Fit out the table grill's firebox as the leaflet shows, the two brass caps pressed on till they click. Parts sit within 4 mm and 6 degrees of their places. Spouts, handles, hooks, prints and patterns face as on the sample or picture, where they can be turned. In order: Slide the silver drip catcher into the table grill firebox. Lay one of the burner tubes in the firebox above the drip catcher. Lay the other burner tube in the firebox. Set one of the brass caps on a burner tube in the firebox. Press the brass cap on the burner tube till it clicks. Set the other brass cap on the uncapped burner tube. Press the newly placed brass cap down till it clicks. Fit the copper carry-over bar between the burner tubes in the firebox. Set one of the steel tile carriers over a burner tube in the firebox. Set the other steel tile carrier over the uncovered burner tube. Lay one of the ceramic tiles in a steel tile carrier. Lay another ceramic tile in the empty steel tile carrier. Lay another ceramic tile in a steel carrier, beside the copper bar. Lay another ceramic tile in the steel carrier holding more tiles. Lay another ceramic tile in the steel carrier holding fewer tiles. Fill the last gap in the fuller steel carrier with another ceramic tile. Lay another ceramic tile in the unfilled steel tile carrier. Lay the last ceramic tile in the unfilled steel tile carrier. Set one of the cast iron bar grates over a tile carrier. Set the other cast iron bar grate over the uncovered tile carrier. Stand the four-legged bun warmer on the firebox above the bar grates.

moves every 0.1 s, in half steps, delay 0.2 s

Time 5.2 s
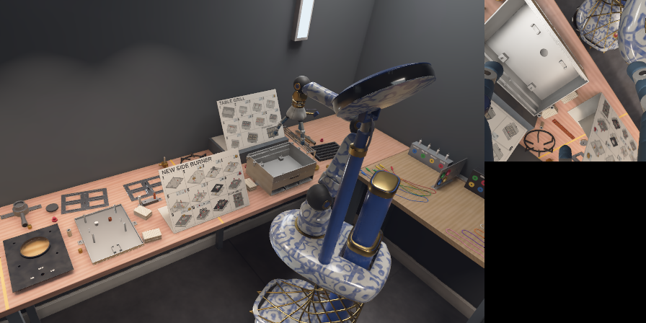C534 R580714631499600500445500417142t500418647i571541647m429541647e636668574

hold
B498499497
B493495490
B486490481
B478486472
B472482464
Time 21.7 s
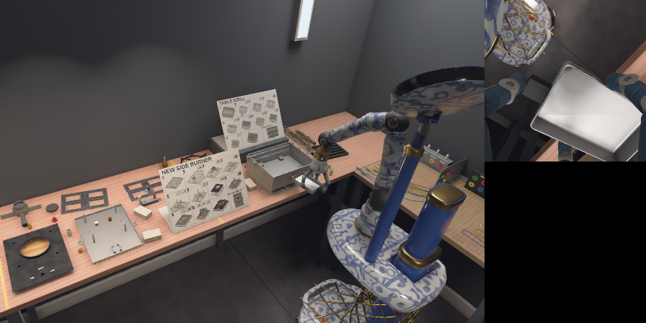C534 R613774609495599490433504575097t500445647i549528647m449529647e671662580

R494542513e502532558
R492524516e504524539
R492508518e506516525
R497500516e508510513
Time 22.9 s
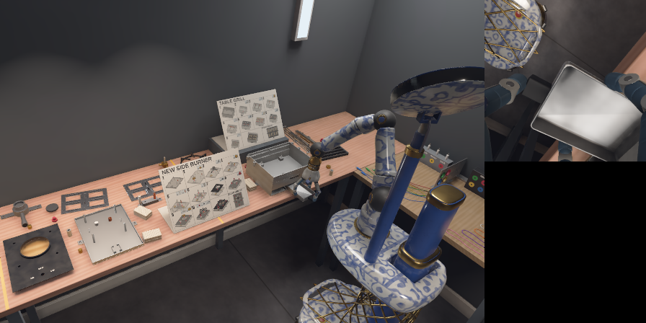C534 R608791617494599490440504580097t500445647i549528647m450529647e670676605

R476500526e490520522
R482500521499502502500e491512514
Re496504505
R497500501502500501500
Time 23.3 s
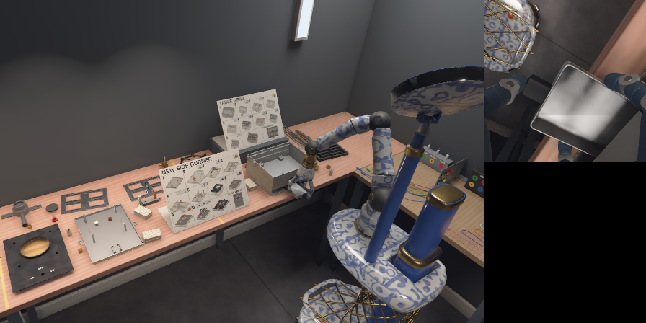C534 R602791622494599491445504583097t500445647i549528647m450529647e668680610

R500498500
hold
Rt500503500i494497500m507498500
R501500498t500499500i500499500m501500500
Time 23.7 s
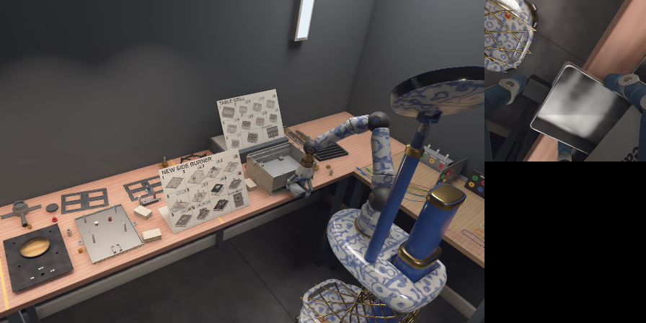C534 R601791623493599491445504584097t500445647i549528647m449528647e668681611

Ri501500500m499500500
Rt500498500i501501500m499501500
Rt500498500i502501500m499501500
Rt500497500i502502500m498502500
Rt500497500i503502500m497502500
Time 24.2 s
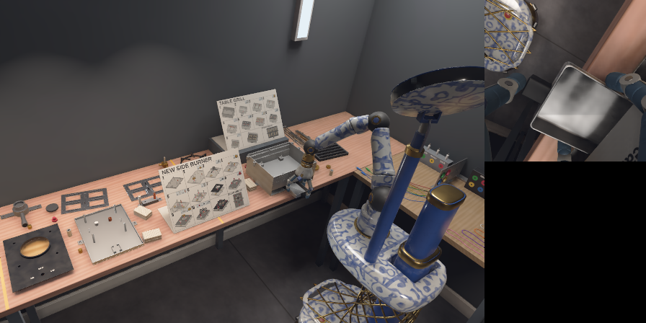C534 R601791623493599491445503584101t500443647i550529647m447529647e668681611

Rt500497500m498501500
Rm500501500
Rt500498500
R507500492
R517498474
R531496453i501500500
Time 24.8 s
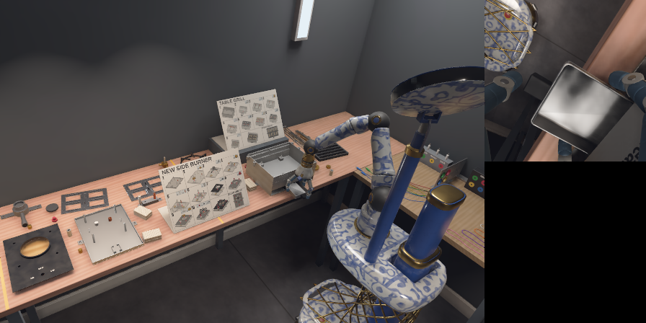C534 R601791623493599491445503584108t500439647i553531647m445531647e668681610

R542496432
R559498431501500498500
R574500443504500495500
R577506473507500492500
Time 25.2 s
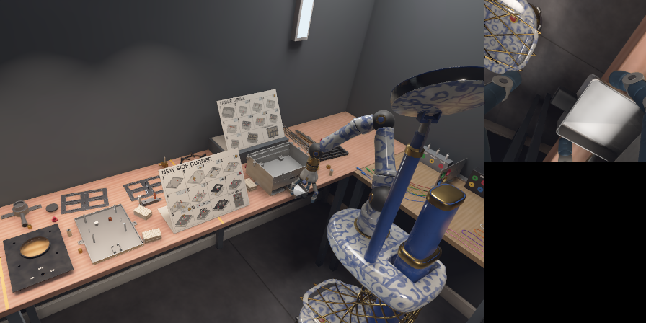C534 R607791613493599492445503584109t500438647i554531647m445531647e671675604

R566510516511500491500
R538508543510500491500
R503504547
R478502545
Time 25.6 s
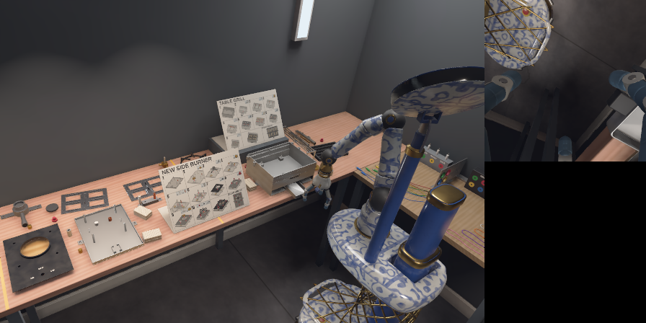C534 R622792608497600498446500584109t500438647i554531647m445531647e675668594

R470500545
R470498545502502501500e485518526
R470500545e488520528
R474500540e499526534
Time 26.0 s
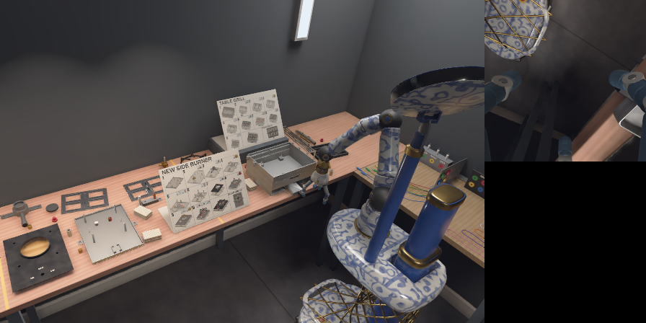C534 R621792617500600499446501584109t500438647i554531647m445531647e674672600

R478500533e504526531
R483498524
R487498519
R492500512
